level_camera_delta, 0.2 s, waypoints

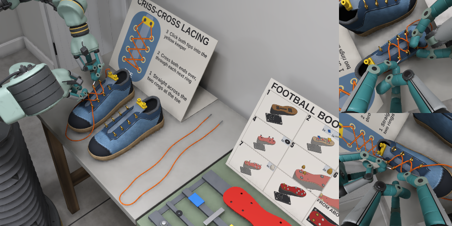R -284 878 1025, 48 65 59, -45 76 -47, 18, tips 0 24 115, 12 6 146, -12 7 146. L -251 880 1078, 22 92 -32, -73 -7 -68, 10, tips 0 -28 100, 5 -1 144, -5 -1 144. Base. Camera 1000, 0 70 72, 100 0 0

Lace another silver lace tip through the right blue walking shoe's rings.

R502498501500500500501t500500500i500500500m500500500 L491491510498491494510t500500500i482501489m517505489 B500500500
